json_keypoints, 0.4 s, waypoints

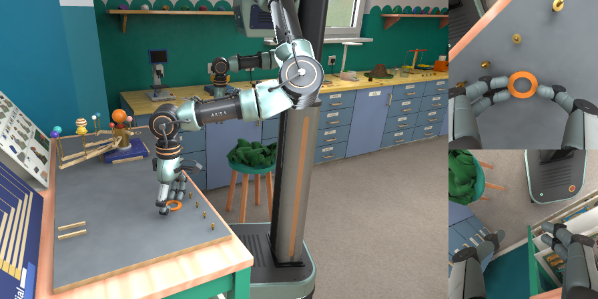R 174 -254 46, 0 -3 -100, 13 99 -3, 60, tips 0 -39 146, 12 38 146, -12 38 146. L 328 431 17, 0 0 -100, 28 96 0, 38, tips 0 28 130, 12 -28 130, -12 -27 131. Base. Camera 231 1138 477, -5 -92 -39, -100 5 1
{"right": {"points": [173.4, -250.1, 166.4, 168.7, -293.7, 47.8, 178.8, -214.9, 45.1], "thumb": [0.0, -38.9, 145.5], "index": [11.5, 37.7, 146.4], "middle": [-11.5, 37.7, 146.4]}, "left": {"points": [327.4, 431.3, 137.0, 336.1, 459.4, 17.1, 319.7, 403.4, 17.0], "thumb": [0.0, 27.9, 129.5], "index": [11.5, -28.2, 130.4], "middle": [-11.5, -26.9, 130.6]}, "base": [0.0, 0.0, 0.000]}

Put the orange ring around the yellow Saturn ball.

{"right": {"points": [173.6, -249.9, 166.5, 168.8, -293.6, 47.9, 178.9, -214.5, 45.2], "thumb": [0.0, -38.7, 145.6], "index": [11.5, 38.3, 146.5], "middle": [-11.5, 38.3, 146.5]}, "left": {"points": [425.1, 359.4, 238.7, 431.7, 380.2, 118.7, 419.6, 338.9, 118.6], "thumb": [0.0, 22.0, 127.5], "index": [11.5, -23.3, 129.3], "middle": [-11.5, -22.9, 128.6]}, "base": [0.1, 0.0, 0.000]}
